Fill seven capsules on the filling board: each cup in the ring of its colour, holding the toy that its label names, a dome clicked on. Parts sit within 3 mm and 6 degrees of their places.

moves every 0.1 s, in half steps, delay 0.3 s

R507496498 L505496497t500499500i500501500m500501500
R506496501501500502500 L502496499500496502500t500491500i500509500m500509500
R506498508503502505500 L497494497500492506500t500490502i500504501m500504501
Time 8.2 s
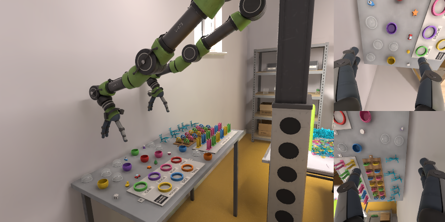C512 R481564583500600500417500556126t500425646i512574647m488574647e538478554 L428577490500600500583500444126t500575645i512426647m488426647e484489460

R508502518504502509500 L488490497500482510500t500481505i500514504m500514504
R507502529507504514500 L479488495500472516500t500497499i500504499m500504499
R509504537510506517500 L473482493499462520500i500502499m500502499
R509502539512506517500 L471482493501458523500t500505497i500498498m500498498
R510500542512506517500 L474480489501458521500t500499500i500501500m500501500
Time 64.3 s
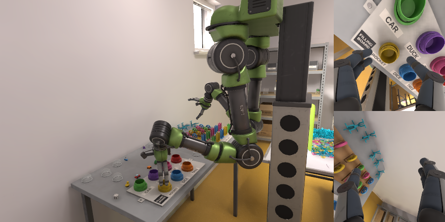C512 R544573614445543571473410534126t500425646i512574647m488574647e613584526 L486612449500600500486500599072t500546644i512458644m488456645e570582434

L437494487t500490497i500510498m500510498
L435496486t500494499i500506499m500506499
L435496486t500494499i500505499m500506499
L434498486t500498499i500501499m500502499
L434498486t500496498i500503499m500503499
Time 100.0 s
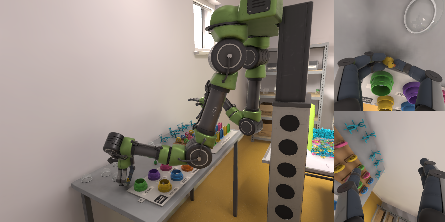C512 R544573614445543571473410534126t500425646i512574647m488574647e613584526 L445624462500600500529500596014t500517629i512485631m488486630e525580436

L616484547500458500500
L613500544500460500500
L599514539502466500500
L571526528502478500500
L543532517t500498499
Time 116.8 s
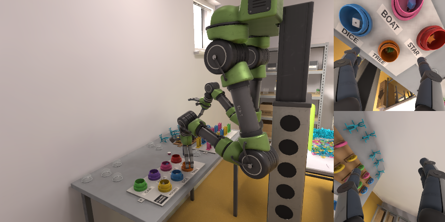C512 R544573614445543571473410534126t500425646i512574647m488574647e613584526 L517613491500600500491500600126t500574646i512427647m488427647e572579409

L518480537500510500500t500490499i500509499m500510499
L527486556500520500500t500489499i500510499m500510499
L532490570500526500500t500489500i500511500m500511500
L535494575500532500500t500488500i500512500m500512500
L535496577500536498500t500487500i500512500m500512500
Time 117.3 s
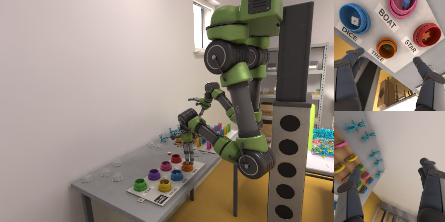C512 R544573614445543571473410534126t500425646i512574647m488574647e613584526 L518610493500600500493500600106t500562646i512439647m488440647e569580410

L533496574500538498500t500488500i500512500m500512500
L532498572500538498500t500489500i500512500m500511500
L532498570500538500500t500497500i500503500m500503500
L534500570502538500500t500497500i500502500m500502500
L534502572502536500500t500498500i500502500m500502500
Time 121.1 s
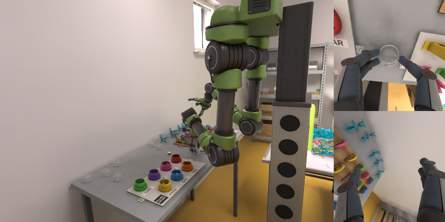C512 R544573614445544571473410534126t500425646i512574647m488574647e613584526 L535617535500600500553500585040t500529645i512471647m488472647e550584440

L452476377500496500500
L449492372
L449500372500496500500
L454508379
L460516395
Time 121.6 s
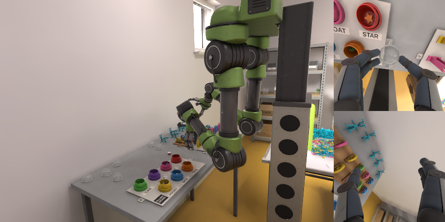C512 R544573614444543571473410534126t500425646i512574647m488574647e613584526 L527605515500600501551499586039t500528645i512472646m488473646e553584431

L470524420498498501500
L481530452
L492528475
L498518491
hold
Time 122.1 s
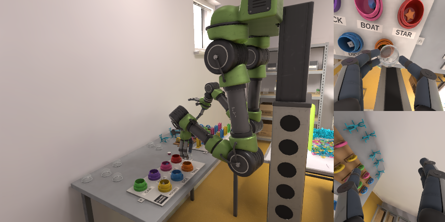C512 R544573614444543571473410534126t500425646i512574647m488574647e613584526 L518608493500600501550499587039t500528645i512472646m488473646e565582419

hold
hold
L502504499t500487497i500511498m500510498
L502508499t500485496i500512497m500512497
L502514499t500484496i500513497
L502514499
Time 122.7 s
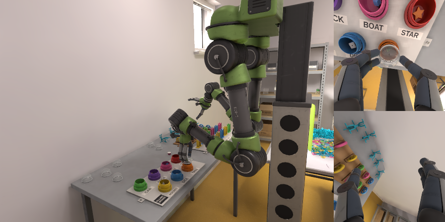C512 R544573614445543571473410534126t500425646i512574647m488574647e613584526 L517611491500600500549500587041t500530645i512471646m488473646e567582418

L502516499
L502516499
L500516498
L500518498
L500522498
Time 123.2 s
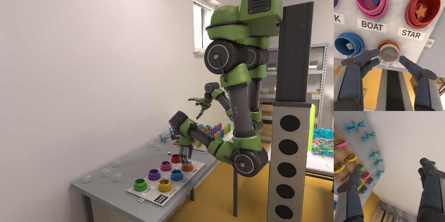C512 R544573614445543571473410534126t500425646i512574647m488574647e613584526 L517614491500600500549500587041t500529645i512471647m488472647e568581417

L500522498
L500522498
hold
hold
L500512498t500489497i500511498m500510498
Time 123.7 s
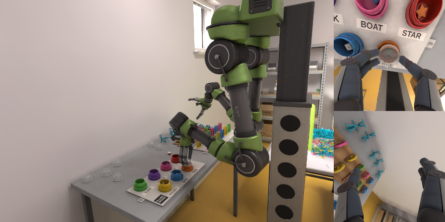C512 R545573613444543571473410534126t500425646i512574647m488574647e613584526 L517615491499600500549500587041t500529645i512470646m488471646e568581417

L500504498t500496500i500504500m500504500
L500500498t500501500i500499500m500499500
L500496498t500502500i500498500m500498500
L500482498t500503500i500496500m500496500
L500462498t500504500i500495500m500495500
L502444500i500497500
L499440506t500503500i500498500
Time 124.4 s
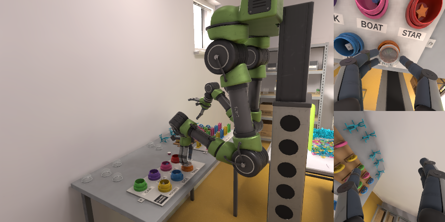C512 R544573614445544571473410534126t500425646i512574647m488574647e613584526 L517614491500600500549500587045t500531645i512469646m488470646e568581417

L487452526m500498500
L472468553t500502500
L456484584500498500500t500502501
L445490606
L438496618500496500500
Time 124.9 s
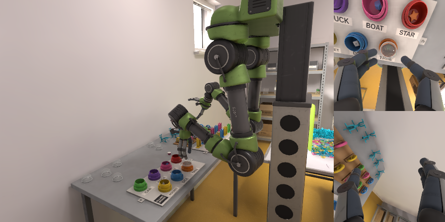C512 R544573614445543571473410534126t500425646i512574647m488574647e613584526 L517605492500600500549500587053t500535645i512465646m488466646e565582421

L437496622
L436498624502496500500
L436498624502496500500
L437498622502494500500
L437498622502494500500
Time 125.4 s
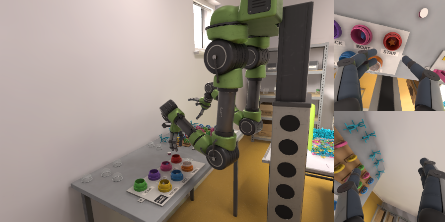C512 R544573614445544571473410534126t500425646i512574647m488574647e613584526 L504603516500600499548501588055t500537646i512465646m488465646e544583443

L437498622502494500500
L437500622
L435504622502496500500
L438510618501496502500
L445528604
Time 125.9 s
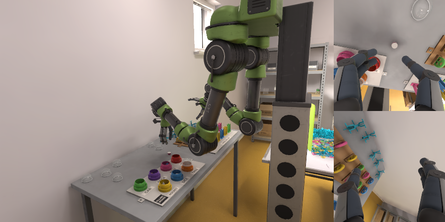C512 R544573614445544571473410534126t500425646i512574647m488574647e613584526 L491603541501600499545500590055t500537646i512465646m488465646e531578461

L457544582501498502500
L473554551502498500500
L485552525
L494538507
L499522498
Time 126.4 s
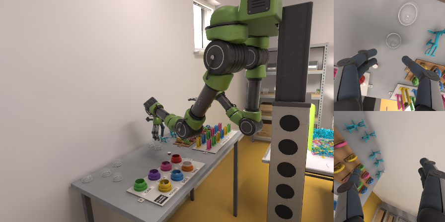C512 R544573614445544571473410534126t500425646i512574647m488574647e614584526 L479607565500600499542501591055t500537646i512465646m488465646e520566479

L501508496
hold
hold
hold
L501508496
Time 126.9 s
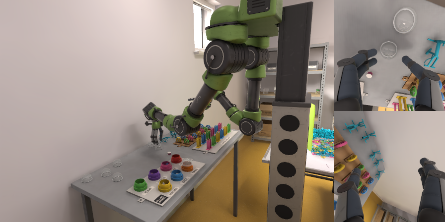C512 R544573614445543571473410534126t500425646i512574647m488574647e614584525 L477614568500600499542500591055t500537646i512465646m488465646e519564481

L501520496
L501532494
L501538496
L501534496
L500526498t500496500i500504501m500504501
L500516498t500495500
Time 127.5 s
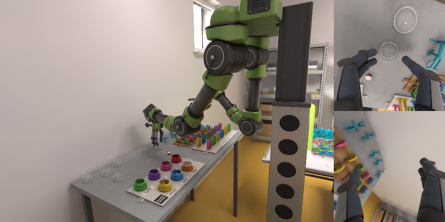C512 R544573614445544571473410534126t500425646i512574647m488574647e614584526 L477617568500600500542500591055t500537646i512465646m488465646e519564481

L500508498t500495500i500505500m500505500
Lt500495500i500505500m500505500
Lt500495500i500506500m500505500
Lt500499500i500501500m500505500
Lt500498500i500502500m500501500
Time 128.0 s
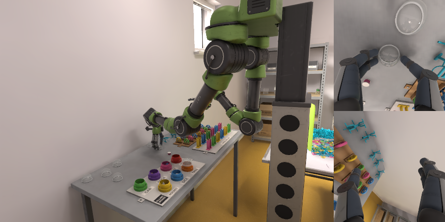C512 R544573614445544571473410534126t500425646i512574647m488574647e614584526 L477623568500600500542500591048t500533646i512468647m488468647e519564481

Lt500494499i500504499m500503499
Lt500489497i500508498m500506498
L500490498t500487497i500510498m500508498
L501472496t500489497
L507444489502496500500t500489497i500510497m500509498
L515418473502488500500i500511497
L528412447500482500500
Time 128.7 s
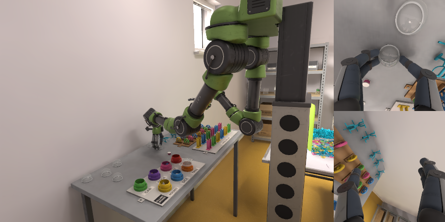C512 R544573614445544571473410534126t500425646i512574647m488574647e614584526 L477623568500600500542500591041t500529645i512471647m488472646e519564481

L541426417500476500500
L553452394498472500500
L560476381498468500500
L562490375498466500500
L562498373498464500500
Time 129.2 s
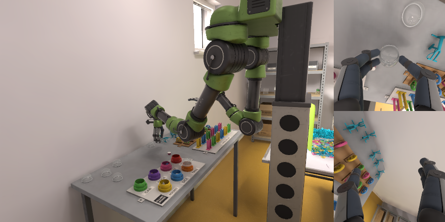C512 R544573614444544571473410534126t500425646i512574647m488574647e614584525 L481608561500600500534500594039t500528645i512472646m488473646e523570474

L562502373500466500500
L564504376500468500500
L560508385498474500500
L552516400498480500500
L537524427498486500500
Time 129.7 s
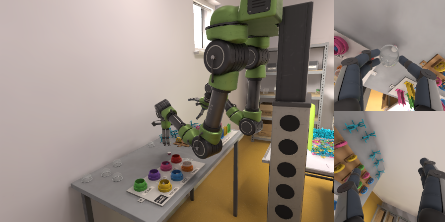C512 R544573614444543571473410534126t500425646i512574647m488574647e614584526 L495605532500600501507499600039t500528645i512472646m488473646e542583447

L523530456
L512526478
hold
hold
hold
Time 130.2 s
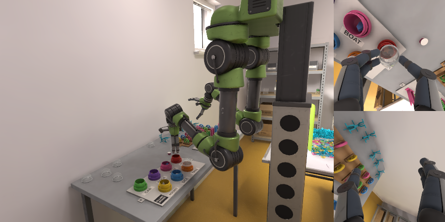C512 R544573614444543571473410534126t500425646i512574647m488574647e613584526 L503609516500600500495500600039t500528645i512472646m488473646e552584433

hold
L502504499t500485496i500512497m500511497
L502510500t500484496i500513497
L502514500m500512497
L500514500
L500516498
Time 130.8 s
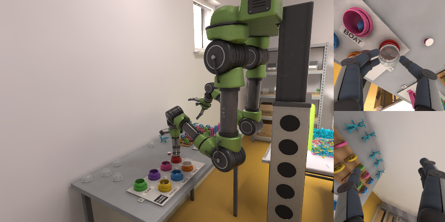C512 R544573614445543571473410534126t500425646i512574647m488574647e613584526 L504611515500600500495500600041t500530645i512471646m488473646e553584432

L500516498
L502516499
L502516499
L502520499
L500522498
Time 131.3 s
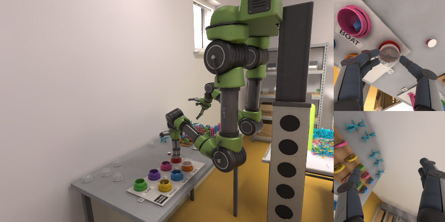C512 R544573614445543571473410534126t500425646i512574647m488574647e613584526 L504614515500600500495500600041t500530645i512471646m488473646e553584431

hold
L501520496
hold
hold
L501510496t500492498i500507499m500506499
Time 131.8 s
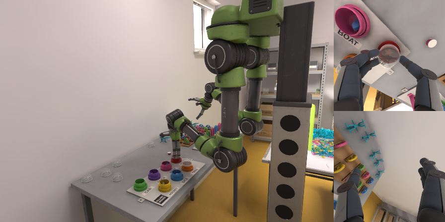C512 R545573614444543571473410534126t500425646i512574647m488574647e613584526 L504615515499600500495500600041t500529645i512470646m488472646e554584431

L501502496t500499500i500500501m500500501
L501500496t500501500i500498500m500498500
L500496498t500502500i500497500m500497500
L502482499t500503500i500496500m500496500
L502464499t500503500i500496500m500496500
L502446499t500503500i500498500m500496500
L500440502i500499500
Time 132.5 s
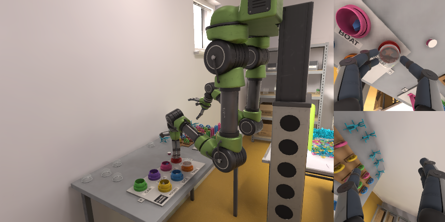C512 R544573614445544571473410534126t500425646i512574647m488574647e613584526 L504615515500600500495500600045t500532645i512468646m488470646e553584431

L489450518t500502500i500499500
L476464539
L459482566500498500500t500502501
L445490589500496500500t500501501
L437494604500494500500
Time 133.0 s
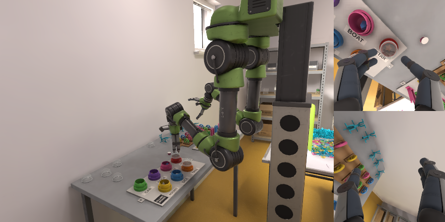C512 R544573614445543571473410534126t500425646i512574647m488574647e613584526 L503604517500600500495500600053t500535645i512465646m488465646e549584437

L433496611500494500500
L433498611502494500500
L433498611502494500500
L433498611502492500500
L433498611502492500500
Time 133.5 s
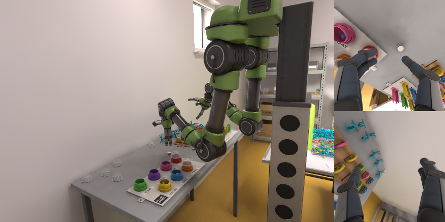C512 R544573614445544571473410534126t500425646i512574647m488574647e613584526 L492603534500600499492501600055t500537646i512465646m488465646e539581452

L433498611502492500500
L431498611501492502500
L431504611
L435514605501494502500
L445530589
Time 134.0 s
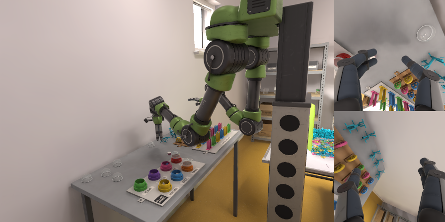C512 R544573614445544571473410534126t500425646i512574647m488574647e614584526 L477603559501600499487501599054t500537646i512465646m488465646e525571473

L458546570504496501500
L475552541
L487548519
L495534503
L499520498
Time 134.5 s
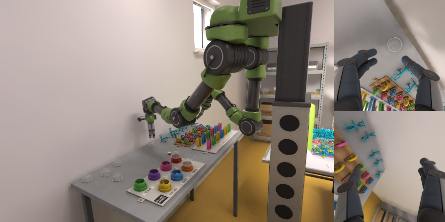C512 R544573614445544571473410534126t500425646i512574647m488574647e614584525 L464607580500600499483501599055t500537646i512465646m488465646e514554491

hold
hold
hold
hold
hold
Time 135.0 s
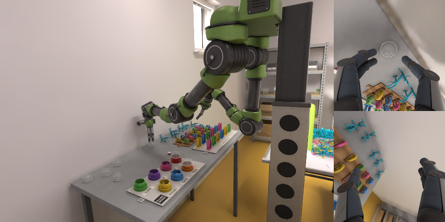C512 R544573614445543571473410534126t500425646i512574647m488574647e614584525 L463614583500600500482500598055t500537646i512465646m488465646e513551493

hold
hold
L501498496
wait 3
L503506497
L503518497
L503532495
L503538497
L503534497
L500526498t500496500i500504500m500504500
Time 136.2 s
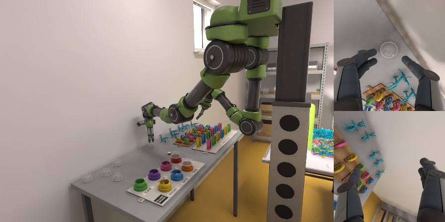C512 R544573614445544571473410534126t500425646i512574647m488574647e614584525 L463616583500600500483500598055t500537646i512465646m488465646e513552493

L501514496t500495500i500505500
L500506498t500495500m500504500
Lt500495500i500505500m500504500
Lt500495500i500505500m500504500
Lt500500499i500499500m500504500
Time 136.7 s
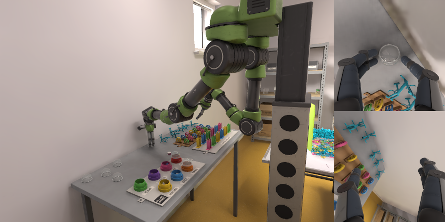C512 R544573614445544571473410534126t500425646i512574647m488574647e614584525 L463622583500600500483500598050t500534646i512467646m488467646e513551494

Lt500497499i500502500m500501500
Lt500492498i500505499m500504499
Lt500488497i500509498m500506498
L501490496m500507498
L501472496i500509498m500508498
L503446488t500490498m500508499
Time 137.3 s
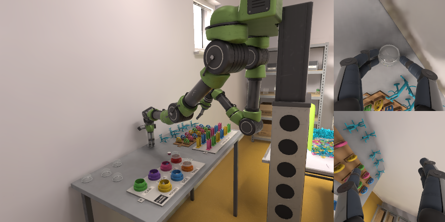C512 R544573614445544571473410534126t500425646i512574647m488574647e614584525 L463623583500600500483500598044t500531645i512470647m488470646e513551494

L507420473
L518414445i500509498
L526424414
L534450389
L537474375
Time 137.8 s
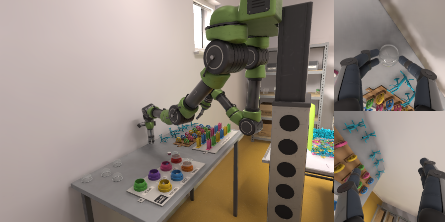C512 R544573614444544571473410534126t500425646i512574647m488574647e614584525 L464613581500600501483499598040t500528645i512471646m488471646e515556489

L541490370i500509498m500509498
L541498368
L541500368
L541500368
L541500368
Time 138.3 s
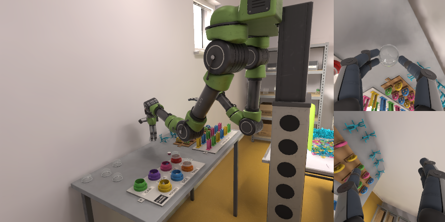C512 R544573614444543571473410534126t500425646i512574647m488574647e614584525 L470605560500600501482499598040t500528645i512471646m488471646e523570474

L541502368
L541502368
L541502368
L541502370
L540504372
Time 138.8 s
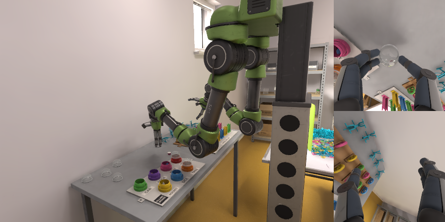C512 R544573614444543571473410534126t500425646i512574647m488574647e614584526 L478605532500600501482499598039t500528645i512471646m488472646e535580453

L536508381498500500500
L532516397
L525524426
L515530456
L507526479
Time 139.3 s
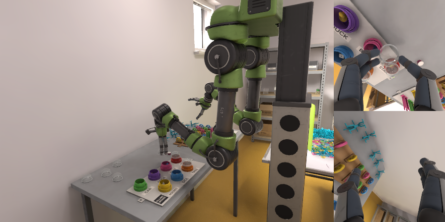C512 R544573614444543571473410534126t500425646i512574647m488574647e613584526 L487605505500600501482499598039t500528645i512471646m488472646e550584435

hold
hold
hold
hold
hold
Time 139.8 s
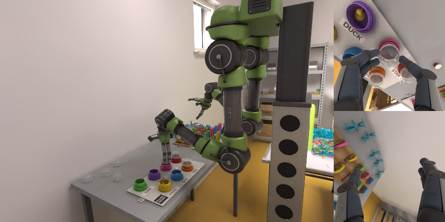C512 R544573614445544571473410534126t500425646i512574647m488574647e613584526 L490611495500600500482500598041t500529645i512471646m488472646e558584429

hold
L500500502
hold
hold
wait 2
L502504499t500485496i500512497m500511497
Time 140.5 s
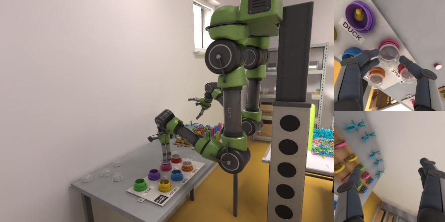C512 R544573614445544571473410534126t500425646i512574647m488574647e613584526 L490611495500600500482500598042t500530645i512471646m488471646e558584429

L504508499
L504514499t500484496
L502514499m500512497
L502516499
L500516498
L500516498
L500516498
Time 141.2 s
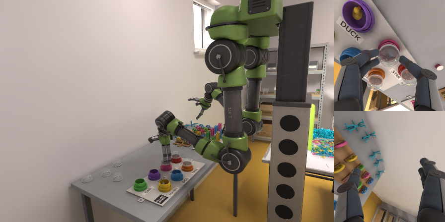C512 R544573614445543571473410534126t500425646i512574647m488574647e613584526 L490613495500600500482500598041t500529645i512471646m488471646e559584428

L500520498
L500522498
hold
L501520496
hold
